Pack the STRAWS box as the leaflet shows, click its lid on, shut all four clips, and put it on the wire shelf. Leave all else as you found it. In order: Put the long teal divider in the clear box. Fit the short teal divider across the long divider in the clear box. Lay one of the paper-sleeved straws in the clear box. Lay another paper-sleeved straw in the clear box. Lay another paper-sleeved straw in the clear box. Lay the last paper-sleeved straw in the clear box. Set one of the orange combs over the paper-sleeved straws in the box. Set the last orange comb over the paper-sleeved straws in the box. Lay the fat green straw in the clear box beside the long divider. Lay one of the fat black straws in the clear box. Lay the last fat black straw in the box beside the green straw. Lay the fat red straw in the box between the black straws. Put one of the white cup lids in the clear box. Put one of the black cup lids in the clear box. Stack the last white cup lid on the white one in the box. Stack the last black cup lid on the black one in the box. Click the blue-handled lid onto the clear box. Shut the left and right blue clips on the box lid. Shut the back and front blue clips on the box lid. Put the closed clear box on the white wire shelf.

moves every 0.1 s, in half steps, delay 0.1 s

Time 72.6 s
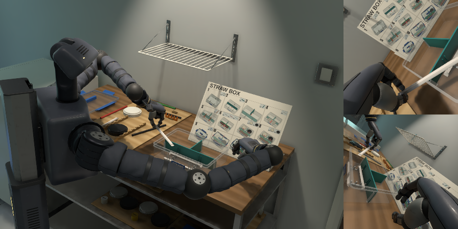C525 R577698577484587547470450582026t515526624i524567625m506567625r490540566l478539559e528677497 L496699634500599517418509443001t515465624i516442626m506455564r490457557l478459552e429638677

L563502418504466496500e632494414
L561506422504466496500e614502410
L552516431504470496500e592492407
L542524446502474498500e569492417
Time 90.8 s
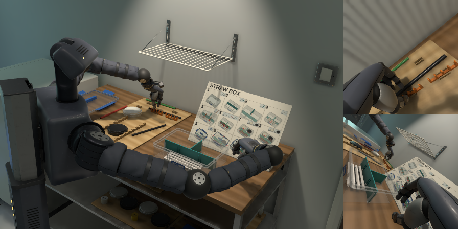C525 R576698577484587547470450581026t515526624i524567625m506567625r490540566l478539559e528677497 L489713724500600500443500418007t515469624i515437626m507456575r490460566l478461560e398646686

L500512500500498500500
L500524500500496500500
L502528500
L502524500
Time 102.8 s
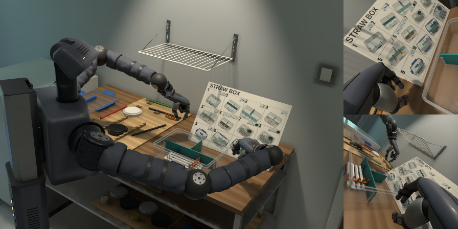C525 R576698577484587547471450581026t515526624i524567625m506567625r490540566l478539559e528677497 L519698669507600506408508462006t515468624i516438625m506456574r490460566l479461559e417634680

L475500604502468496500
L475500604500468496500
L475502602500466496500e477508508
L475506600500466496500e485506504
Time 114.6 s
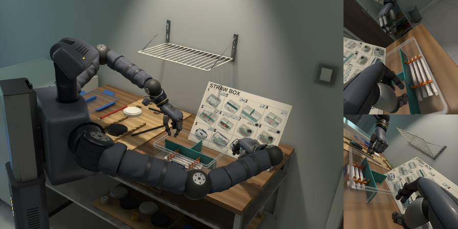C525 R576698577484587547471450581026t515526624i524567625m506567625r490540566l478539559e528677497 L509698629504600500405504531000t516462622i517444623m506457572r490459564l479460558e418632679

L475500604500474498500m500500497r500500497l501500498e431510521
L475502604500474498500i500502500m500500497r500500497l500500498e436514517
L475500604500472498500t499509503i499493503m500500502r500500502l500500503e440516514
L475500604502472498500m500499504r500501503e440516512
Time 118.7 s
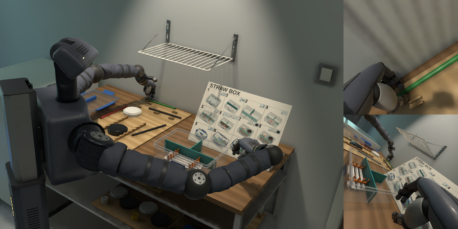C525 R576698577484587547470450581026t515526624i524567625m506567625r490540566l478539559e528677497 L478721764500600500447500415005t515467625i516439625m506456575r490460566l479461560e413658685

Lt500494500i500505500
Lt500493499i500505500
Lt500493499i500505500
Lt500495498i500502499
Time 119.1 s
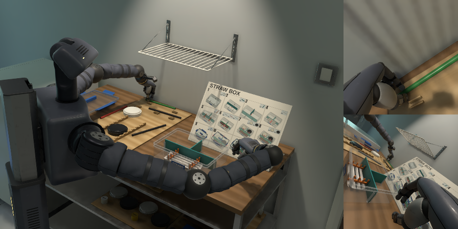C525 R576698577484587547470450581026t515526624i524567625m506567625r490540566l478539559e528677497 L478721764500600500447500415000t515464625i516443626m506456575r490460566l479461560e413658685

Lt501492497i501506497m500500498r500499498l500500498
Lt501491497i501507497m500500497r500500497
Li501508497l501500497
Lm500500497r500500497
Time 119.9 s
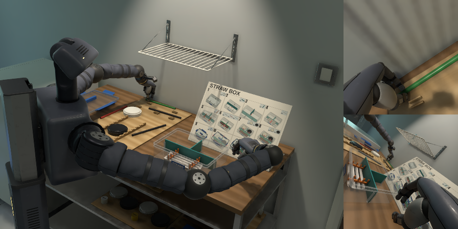C525 R576698577484587547470450581026t515526624i524567625m506567625r490540566l478539559e528677497 L478721764500600500447500415000t515464625i516443625m506456569r490460560l479460555e413658685

L500498500
L502494502m500500497r499499498l500499498
L500490500
L500480498502502498500
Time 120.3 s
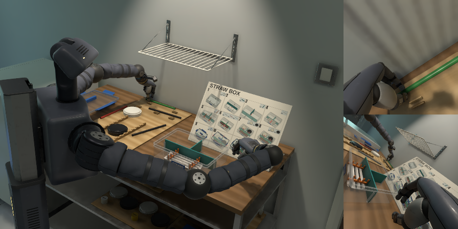C525 R576698577484587547471450582026t515526624i524567625m506567625r490540566l478539559e528677497 L478720764500600500447500415000t515463625i516443625m507456566r490459558l479459553e413657685

L498464498504500498500
L501442492511500495500m500500499r500498499e457456503
L500424480519500488500e427448508
L505422456521502488500e415458505
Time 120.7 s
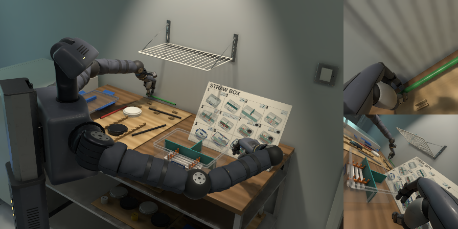C525 R577698577484587547471450581026t515526624i524567625m506567625r490540566l478539559e528677497 L479706762506599511447513416000t515463625i516443625m507455565r490458557l478459552e403649686

L513434431517502492500
L522456412511502495500
L525482400506502499500
L525496394
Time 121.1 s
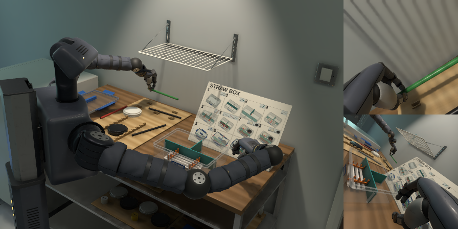C525 R576698577484587547470450581026t515526624i524567625m506567625r490540566l478539559e528677497 L482698745509598519446521418000t515463625i516443625m507455564r490458557l478459552e390645686

L525502394502500500500e488490497
L525502394502500498500e500490498
L525504394502500500500e508490499
L525502394502500500500
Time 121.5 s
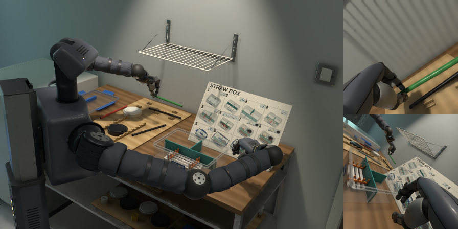C525 R576698577484587547470450581026t515526624i524567625m506567625r490540566l478539559e528677497 L488698722511597522447524419000t515463625i516443625m507455564r490458557l478459552e389643686

L525502394502502500500
L523504394502502500500
L523502394504500500500e545482497
L525500394504500500500e555478494
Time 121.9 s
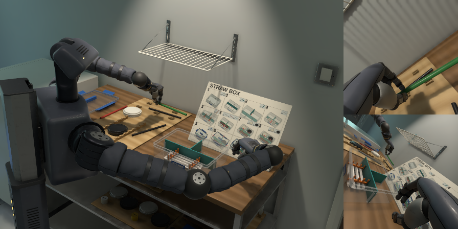C525 R576698577484587547470450582026t515526624i524567625m506567625r490540566l478539559e528677497 L493699699511596525446527420000t515463625i516443625m507455564r490458557l478459552e396641686

L525500396e563480491
L525502396502502500500e568482487
L523502396504502500500e576484482
L523502394e583486477
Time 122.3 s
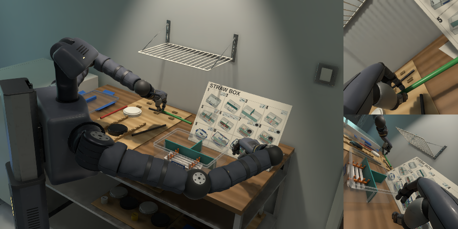C525 R576698577484587547470450582026t515526624i524567625m506567625r490540566l478539559e528677497 L498699673512595527446529421000t515463625i516443625m507455564r490458557l478459552e411637683

L525502394502500500500e590486469
L525502396504500500500e593488462
L523502396504500500500e594482452
L523500394504502500500e593482444
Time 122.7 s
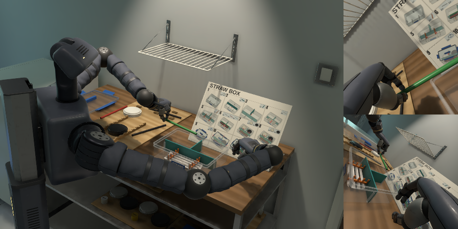C525 R576698577484587547471450582026t515526624i524567625m506567625r490540566l478539559e528677497 L503699653512595530446531422000t515463625i516443625m507455564r490458557l478459552e431633674

L525498394504502500500e589490439
L525502396504500498500e588502433
L525504396e583494422
L523510400502502500500e575496420
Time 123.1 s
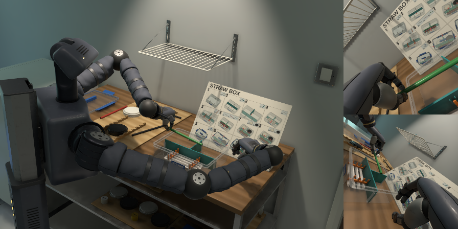C525 R576698577484587547471450582026t515526624i524567625m506567625r490540566l478539559e528677497 L508699630513594532446534423000t515463625i516443625m507455564r490458557l478459552e451632658

L520518410504502500500e566510425
L515528433
L508534467
L501528492
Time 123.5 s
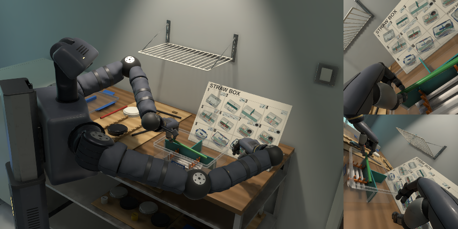C525 R577698577484587547471450581026t515526624i524567625m506567625r490540566l478539559e528677497 L512705615513593534445535424000t515463625i516443625m507455564r490458557l478459552e461636646

hold
L500502500
hold
L500500500502500500500
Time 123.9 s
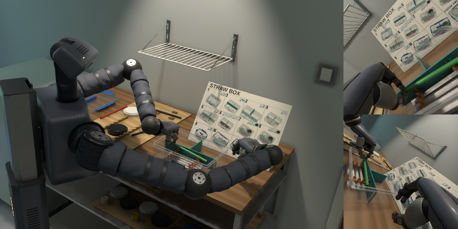C525 R576698577484587547470450581026t515526624i524567625m506567625r490540566l478539559e528677497 L512707615513593534445535424000t515463625i516443625m507455564r490458557l478459552e462637646

hold
Lt502492498i501509497
L500502500502498496500
L500506500507498491500
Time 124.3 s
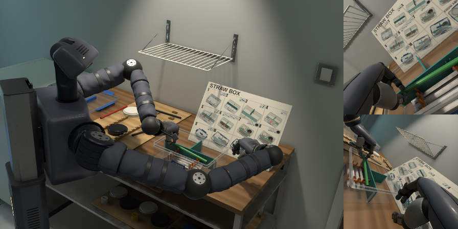C525 R576698577484587547470450581026t515526624i524567625m506567625r490540566l478539559e528677497 L512707615514592535446537424000t515464625i516444625m507456564r490458557l478459552e462637645

L500512500513496487500
L498516498518494486500
L500518500515496490500
L504518502510500499500e513508477
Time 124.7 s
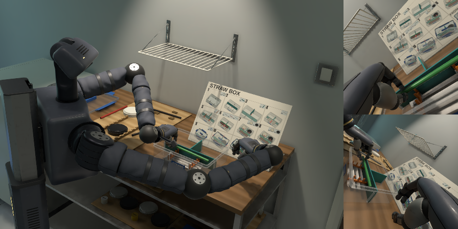C525 R576698577484587547470450581026t515526624i524567625m506567625r490540566l478539559e528677497 L512710615521587546452550428000t515464625i516444625m507456564r490458557l478459552e466641640

L504514504508502505500
hold
L498500500t501496499i501504499
L498500498t500499500i500500501
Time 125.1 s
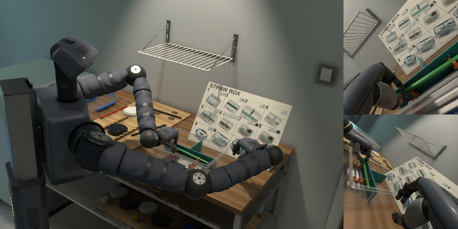C525 R576698577484587547470450581026t515526624i524567625m506567625r490540566l478539559e528677497 L512711616519585548450551430000t515464625i516443626m507456564r490458557l478459552e467641638

L498500498t500502500i500498500
Lt500503500i499498500
Lt500504500i499497499
Lt500505500i499495500m500500502r500500502l500500502
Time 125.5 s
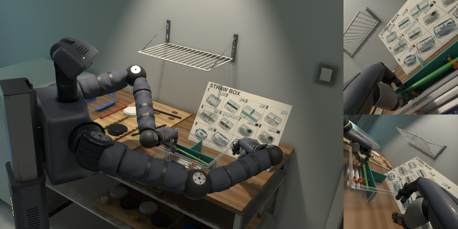C525 R576698577484587547470450581026t515526624i524567625m506567625r490540566l478539559e528677497 L512711616519585548450551430003t515467625i516441626m507456564r490458557l478459552e467641638

Lt500503500l501502503
Lm500501507r500502506l500501505
Lt500500499r500501504
L498492496m500499504r500500504l500500504
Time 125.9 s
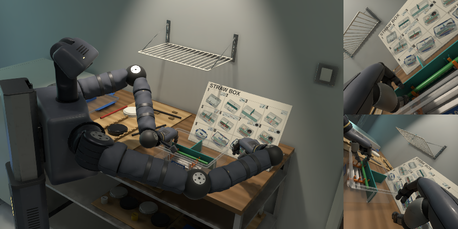C525 R576698577484587547470450581026t515526624i524567625m506567625r490540566l478539559e528677497 L512711616519585548450551430006t515469625i515438626m507457570r490459562l478461557e467641638

L495480489m500500502r500500502l500500502
L495468489m499500502r500500502
L496456496t500499500i500501499m499501503r500501503l501500501e490460499
L494452521498500502500t501497500i501505499r500501502e476450518
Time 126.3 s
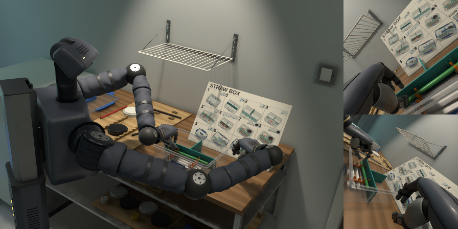C525 R576698577484587547471450581026t515526624i524567625m506567625r490540566l478539559e528677497 L511705614519585548450551430007t515469624i515437626m506457573r490459565l478461559e466636638

L488456555494500501500t500500501i500501500e456452552
L481470582492498501500t500499500i500502500e442464576
L475484598492498503500i500499500e433478581
L475494602492498503500i500499500e425484584
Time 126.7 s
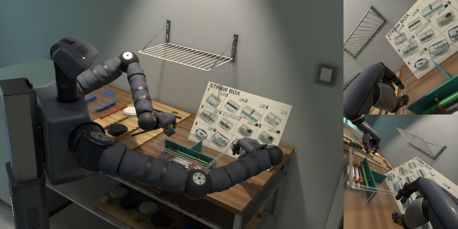C525 R576698577484587547470450581026t515526624i524567625m506567625r490540566l478539559e528677497 L508698630518588544450546427004t515467624i516440625m506457574r490460566l479461559e454628652

L477498602492498503500e419490580
L477498602492498501500t500501500e414492573
L475500602492498501500e410496567
L475498602492500501500e407500558
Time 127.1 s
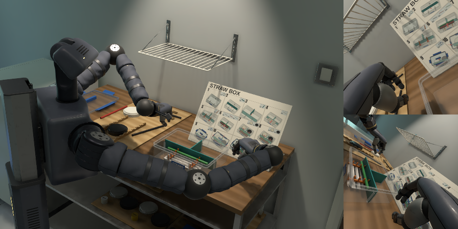C525 R576698577484587547471450581026t515526624i524567625m506567625r490540566l478539559e528677497 L503698652516591538450540423005t515468624i516439625m506457574r490460566l479461559e436627668

L475498602492500503500e406512554
L475498602492498503500e401532556
L477500602492498501500e404552552
L477500604494498501500e405548542
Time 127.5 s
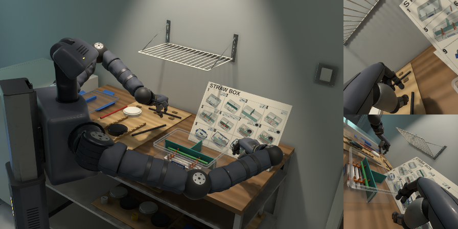C525 R576698577484587547470450581026t515526624i524567625m506567625r490540566l478539559e528677497 L498698674513594532450534420005t515468624i516439625m506457574r490460566l479461559e415633681

L475498604494498501500e417530525
L475498602492500501500e426518514
L477498600492500501500e434522511
L477498602494498501500e445534510
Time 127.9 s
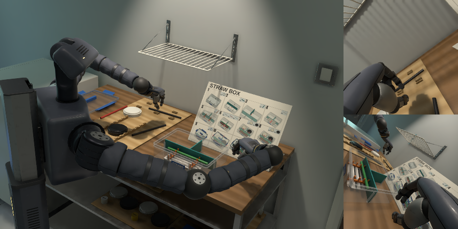C525 R576698577484587547471450581026t515526624i524567625m506567625r490540566l478539559e528677497 L493698697512596526450528418005t515468624i516439625m506457574r490460566l479461559e398639685

L475500604494498501500e451530507
L475502602492498501500e464514502
L475502600492498501500
L478514594490498503500
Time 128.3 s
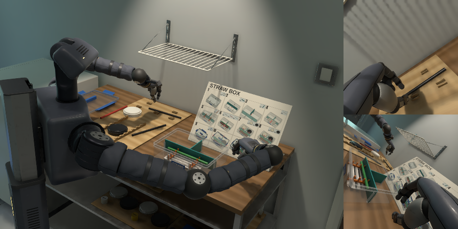C525 R576698577484587547470450581026t515526624i524567625m506567625r490540566l478539559e528677497 L487699722509598519451521416005t515468624i516439625m506457574r490460566l479461559e390643686

L481532584485498504500
L489546563479500508500
L494554540477500512500
L498548518481498510500
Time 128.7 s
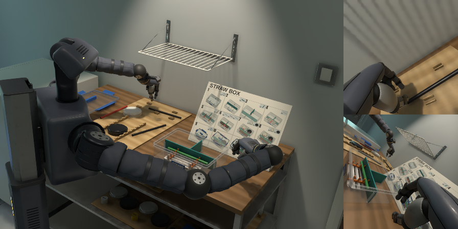C525 R576698577484587547470450582026t515526624i524567625m506567625r490540566l478539559e528677497 L484708733503600505450506414005t515468624i516439625m506457574r490460566l479461559e394646686

L499536506489498505500
L500522502496500502500e510498499
Le504494498
hold
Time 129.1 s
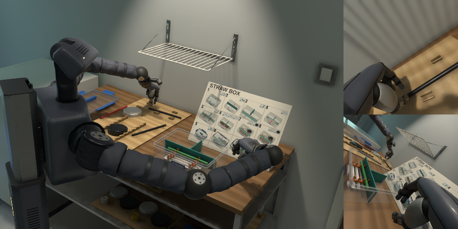C525 R576698577484587547470450582026t515526624i524567625m506567625r490540566l478539559e528677497 L484713734501600500450500413005t515468624i516439625m506457574r490460566l479461559e397646686

hold
L500512498
L500524498500498502500
L500528498
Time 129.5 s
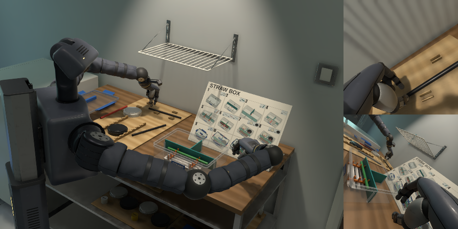C525 R576698577484587547470450581026t515526624i524567625m506567625r490540566l478539559e528677497 L484717734500600500451500413005t515468624i516439625m506457574r490460566l479461559e398647686

L502526500
L502522500
L500520498
hold
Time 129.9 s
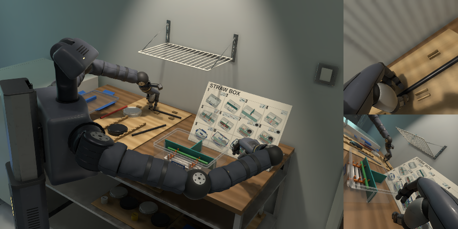C525 R576698577484587547470450581026t515526624i524567625m506567625r490540566l478539559e528677497 L484721734500600500451500413005t515468624i516439625m506457574r490460566l479461559e399649687

hold
L500502500t500496500i500503500
Li500504500
Lt500496500i500504500
Lt500496500i501505500
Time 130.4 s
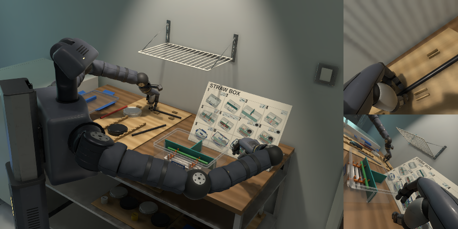C525 R576698577484587547470450581026t515526624i524567625m506567625r490540566l478539559e528677497 L485721734500600500451500413002t515465624i516440626m506457574r490460566l479461559e399649687

Lt500496500i501506500
Lt500498500i501507499
Lt500498499i501506498
Lt500493497i501509496m500500497r500500497l500500498
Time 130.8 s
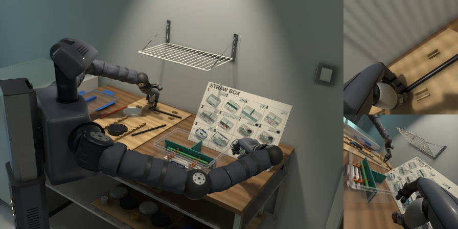C525 R576698577484587547470450581026t515526624i524567625m506567625r490540566l478539559e528677497 L485721734500600500451500413000t515463625i516442627m506457574r490460566l479461559e399649687

Li501508497
Lt501491498i501508498m501500497r500500497l500500497
Lm501500497r500500497
Lm500500497r500500497l501499498
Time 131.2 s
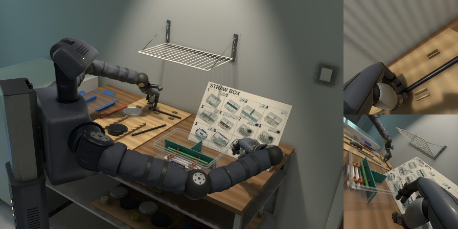C525 R576698577484587547470450581026t515526624i524567625m506567625r490540566l478539559e528677497 L485721734500600500451500413000t515463624i516443626m506457571r490460563l479461557e399649687

Lm500500497r500500497l501499498
hold
L498502500m500500497r500499498l500500498
L498500500
L500498500
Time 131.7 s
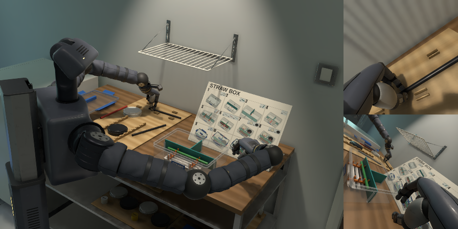C525 R576698577484587547470450581026t515526624i524567625m506567625r490540566l478539559e528677497 L484721733500600500451500413000t515463625i516443626m506456567r490459559l479460554e399649687

L500496500m500499498r499499498l500499498
L500494500
L500488500502500500500
L500472500504500498500
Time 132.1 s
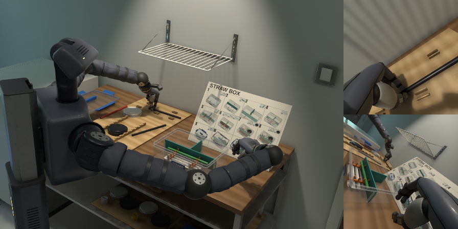C525 R576698577484587547470450581026t515526624i524567625m506567625r490540566l478539559e528677497 L484720734499600500451500413000t515463625i516443626m506455565r490458557l478459552e399649687

L500454496508502497500
L500434486517502492500
L501422472523502488500e460478498
L508426449515502494500
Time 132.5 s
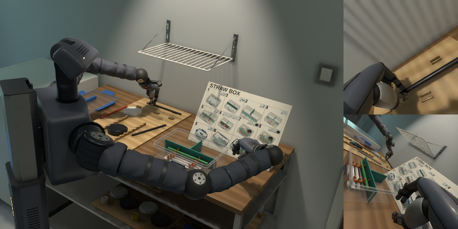C525 R576698577484587547471450581026t515526624i524567625m506567625r490540566l478539559e528677497 L485709732504599510450511414000t515463625i516443626m506455565r490458557l478459552e392645686

L516444425504502500500
L522470410495502508500
L523488402489502509500e526480497
L521498398487502509500e533478495
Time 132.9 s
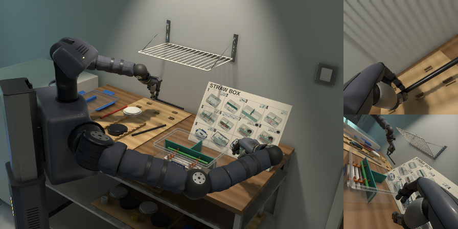C525 R576698577484587547471450581026t515526624i524567625m506567625r490540566l478539559e528677497 L488698715503599512449512415000t515463625i516443626m506455565r490458557l478459552e394641686

L521498396489500509500e539478494
L523500396489500511500e545478493
L523500398489502511500e549480491
L523500398487502509500e549480489
